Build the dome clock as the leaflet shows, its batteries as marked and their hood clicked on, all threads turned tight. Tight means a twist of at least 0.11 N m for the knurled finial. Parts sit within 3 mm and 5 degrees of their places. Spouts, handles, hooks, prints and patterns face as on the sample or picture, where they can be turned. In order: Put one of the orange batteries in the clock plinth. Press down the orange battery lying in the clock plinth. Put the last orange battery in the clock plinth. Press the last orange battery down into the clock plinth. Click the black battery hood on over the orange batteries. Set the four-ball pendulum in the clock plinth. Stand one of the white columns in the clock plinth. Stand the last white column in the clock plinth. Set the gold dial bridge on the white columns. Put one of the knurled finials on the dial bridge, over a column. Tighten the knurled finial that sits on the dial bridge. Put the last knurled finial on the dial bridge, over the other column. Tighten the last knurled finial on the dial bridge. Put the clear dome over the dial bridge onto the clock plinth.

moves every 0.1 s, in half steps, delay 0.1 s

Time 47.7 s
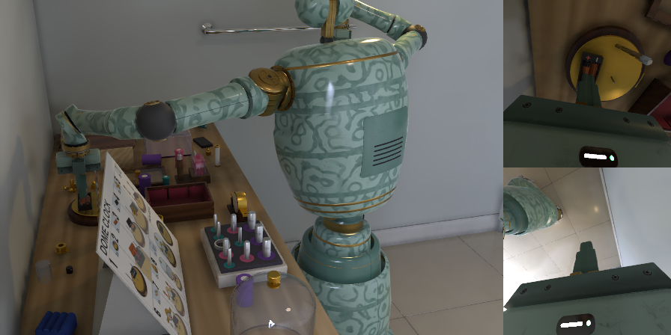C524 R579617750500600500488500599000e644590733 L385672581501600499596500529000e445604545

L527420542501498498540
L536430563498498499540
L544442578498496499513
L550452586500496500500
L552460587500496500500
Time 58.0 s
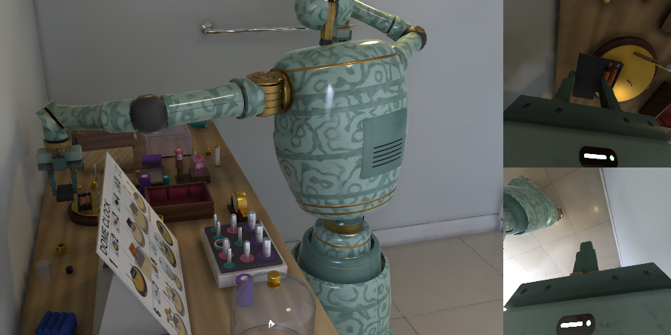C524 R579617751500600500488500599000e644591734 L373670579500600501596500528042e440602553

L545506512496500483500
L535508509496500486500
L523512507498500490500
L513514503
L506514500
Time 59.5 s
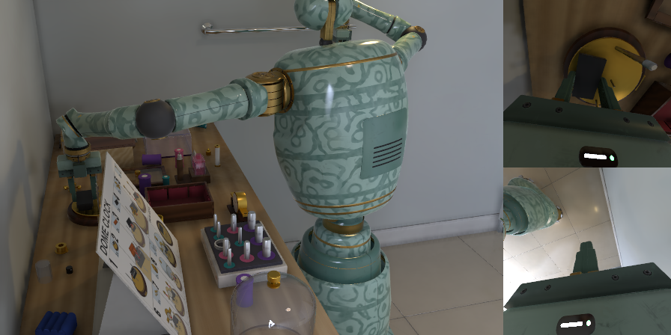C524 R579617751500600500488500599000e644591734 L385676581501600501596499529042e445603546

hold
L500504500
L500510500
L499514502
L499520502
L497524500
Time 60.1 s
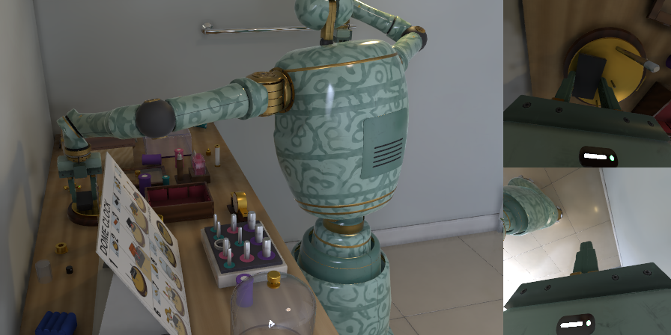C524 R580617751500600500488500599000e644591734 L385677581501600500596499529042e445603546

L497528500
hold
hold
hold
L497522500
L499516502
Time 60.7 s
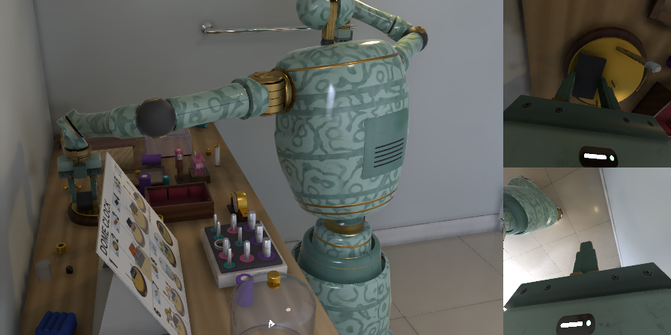C524 R580617751500600500488500599000e644591734 L385677581501600500596499529042e444603546

L499510502
L499504502
L499498502
L499494502
hold
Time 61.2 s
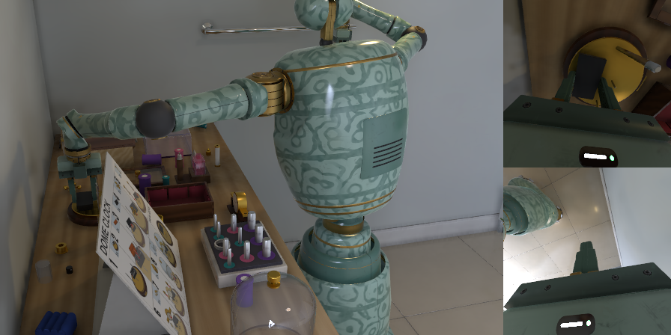C524 R579617751500600500488500599000e644591734 L385677581501600500596499529042e445603546

hold
hold
L500494500501500498512
hold
L501498498500500500500
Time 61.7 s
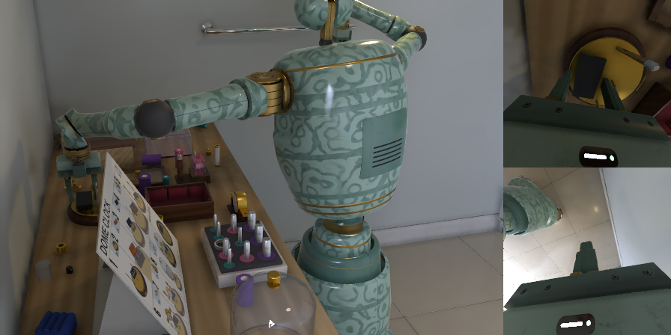C524 R579617751500600500488500599000e644591734 L385677581501600501596499529054e445603546

hold
L501490498
L501470498
L496448510500500500478
L488432526500498500500
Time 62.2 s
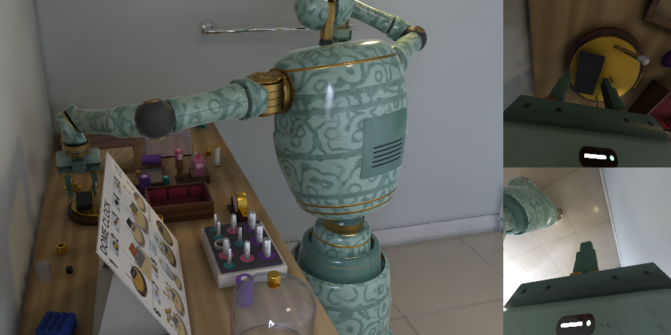C524 R579617751500600500488500599000e644591734 L385672581501600501596499529049e445603545

L475432550
L461448572498498499500
L452470588498496499500
L449490596499496502500e450488600
L452512588499496502500
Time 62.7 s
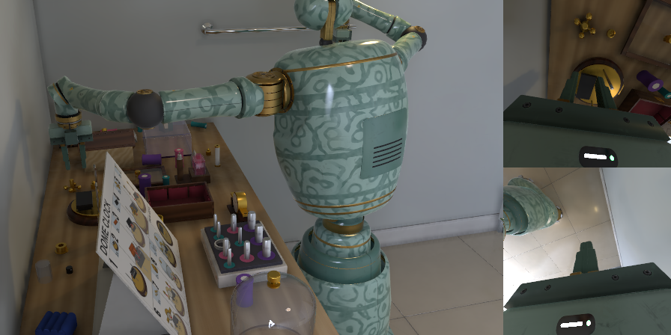C524 R579617751500600500488500599000e644591734 L375659599501600500595499532032e437601558

L457534580500496503500
L470550556
L485548527
L495534506
L498516499
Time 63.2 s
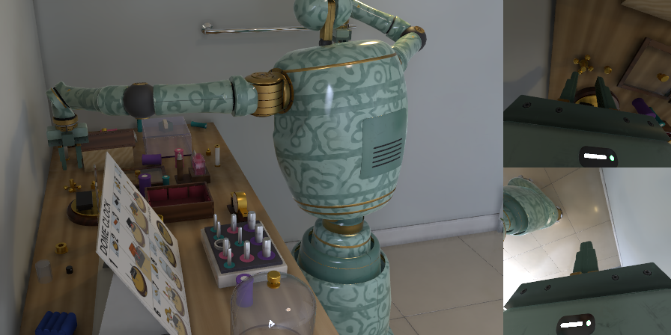C524 R579617751500600500488500599000e643591734 L367669614501600500594499533032e430603580

hold
hold
hold
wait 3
L496516499
L491532498
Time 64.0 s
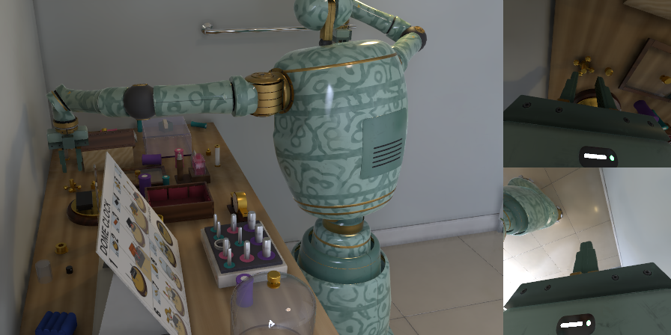C524 R579617751500600500488500599000e643591734 L367670614500600500594500533032e430603580

L491538498
L494536498
L498532499
L500526500
L500516500
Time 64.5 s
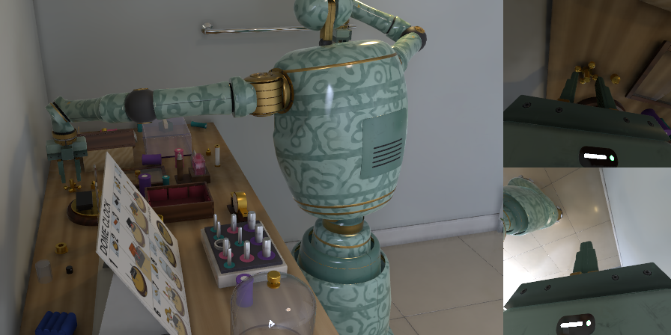C524 R579617751500600500488500599000e643591734 L365679613500600500594500533032e430608584

hold
hold
L501498498500500500468
hold
hold
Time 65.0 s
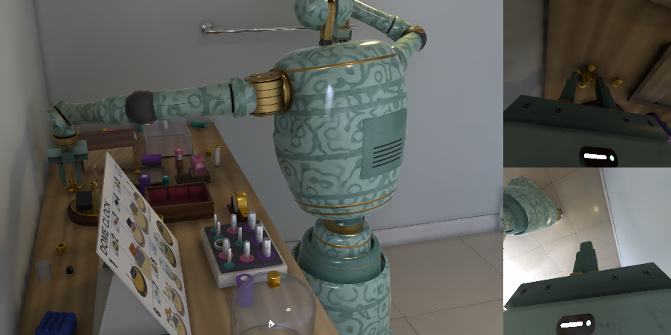C524 R579617751500600500488500599000e643591734 L365682613500600500594500533024e430609585

hold
hold
hold
L498484499
L500468494
L503456476500496500500
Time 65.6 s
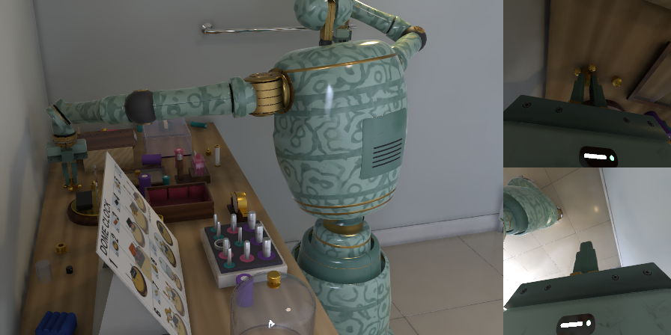C524 R579617751500600500488500599000e643591734 L365680613500600500594500533011e430609585

L505450451500494500500
L510450427500492500500
L521454412500490500500
L539458412500488500500
L558462421500488497500
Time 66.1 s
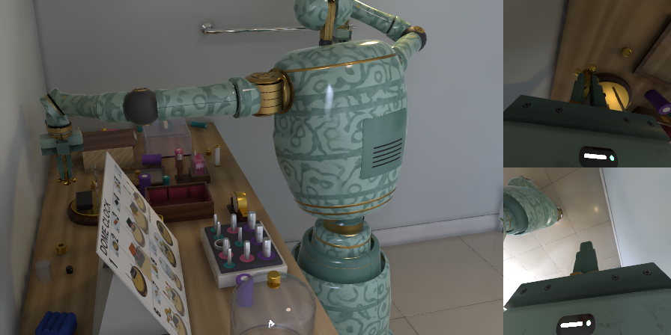C524 R579617751500600500488500599000e643591734 L369667597499600500592501540011e433603569

L579468439500486497500
L592476458501486498500
L598488479501488498500
L592500495500490497500
L564514503
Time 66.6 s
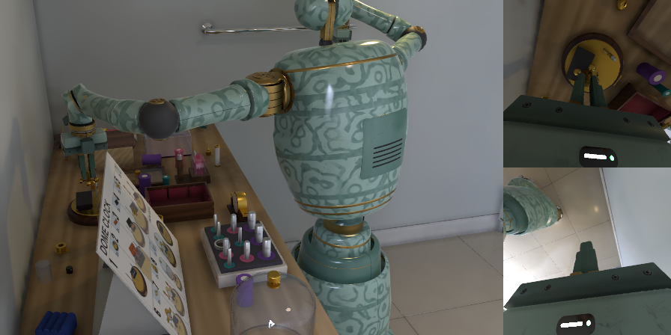C524 R579617750500600500488500599000e643591734 L391661585499600500586501551011e447602542

L533524502500498497500e512508486
L511520502
L503508503
hold
hold
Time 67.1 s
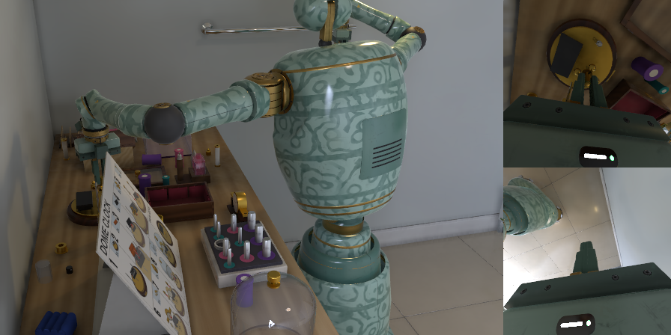C524 R579617751500600500488500599000e643591734 L397665585500600500585500552011e451603538

hold
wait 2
L500504497500498500500
L500510497500498497500
L498512499
L499510502
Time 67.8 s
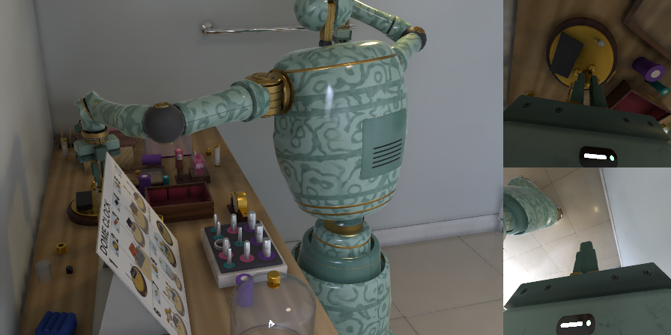C524 R579617751500600500488500599000e643591734 L397666585501600500585499553011e451603538

L497510503
L497510503
L499508502
L503504500
L503502497
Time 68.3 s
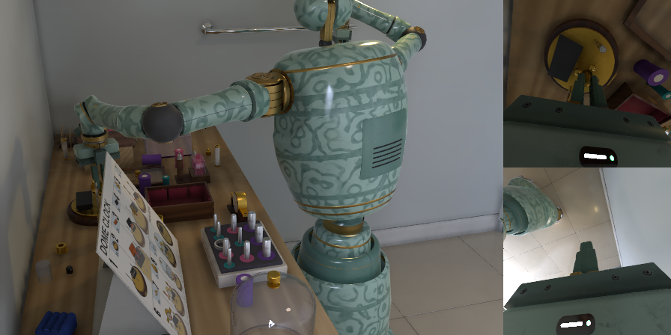C524 R579617751500600500488500599000e643591734 L397669585502600499585499553011e450603539

L500502497
L498502499
L500502500
L500502500
hold
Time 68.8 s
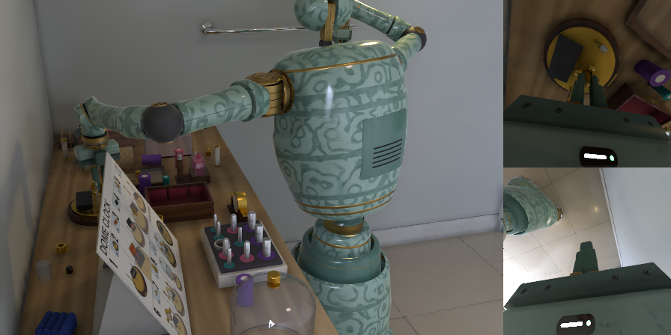C524 R579617751500600500488500599000e643591734 L397670585501600500585499553011e450603539

hold
hold
L500506500
L500512500
L500516500
L500516500
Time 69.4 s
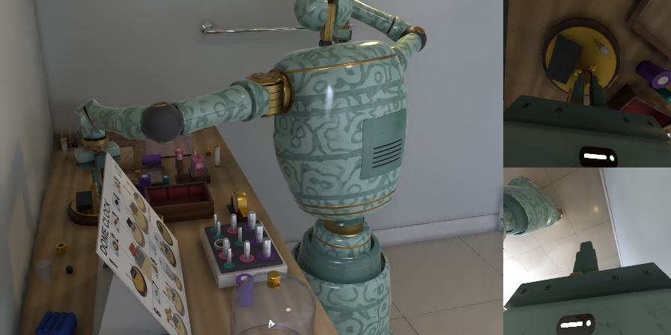C524 R579617751500600500488500599000e643591734 L397672585501600499585499553011e450603540

L500514500
L500512500500500500517
L500508500
hold
hold
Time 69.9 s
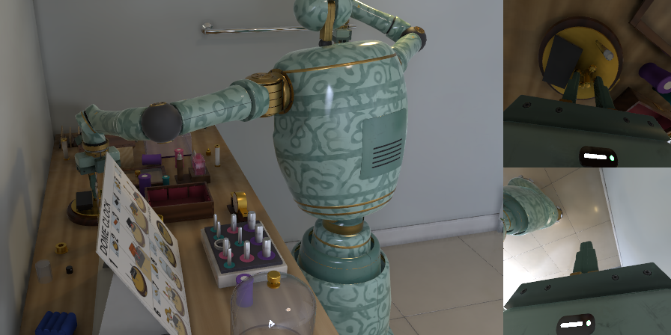C524 R579617751500600500488500599000e643591734 L397675585502600499585499553028e449603540

hold
hold
L501480498
L501460498
L506438502
L515426513500500500512
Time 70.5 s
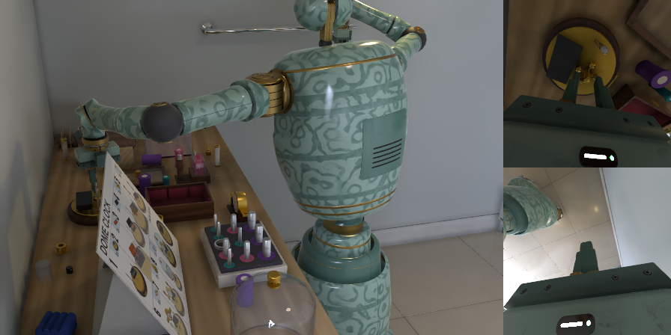C524 R579617751500600500488500599000e643591734 L397670585501600500585499553028e450603540

L538438538500502500500
L563458562500504500500
L575474576e491502508
L578482578500504500500e484502515
L579486579500504500500e480498523
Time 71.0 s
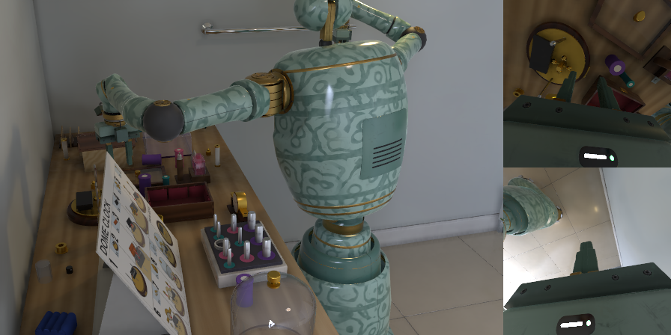C524 R579617751500600500488500599000e643591734 L410657599500600500586500551040e451602539

L582488579501504498500e474496530
L581492578500504497500
L581492581
L581494581500504500500
L581496581
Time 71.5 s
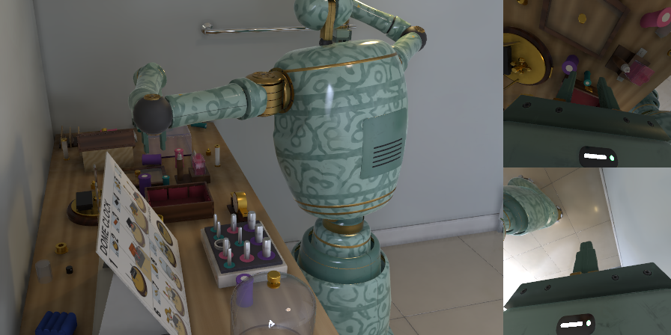C524 R579617751500600500488500599000e643591734 L431654620500600499587500548040e443601548

L579498579501504498500
L579500579501504498500e461490588
L581502581501504498500
L581502581501504498500
L581506578501504498500
